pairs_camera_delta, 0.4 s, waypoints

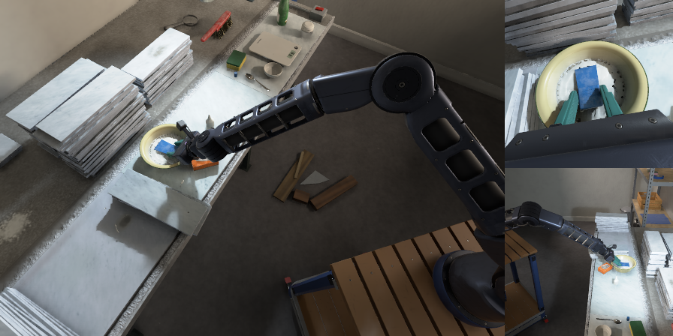R -280 -66 949, -73 1 69, 42 -78 45, 41. Camera 880, 7 -47 -88

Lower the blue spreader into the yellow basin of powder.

position x=+0 y=+1 z=+1 rotation rx=-0.1 ry=+0.1 rz=+0.2 grip=+11
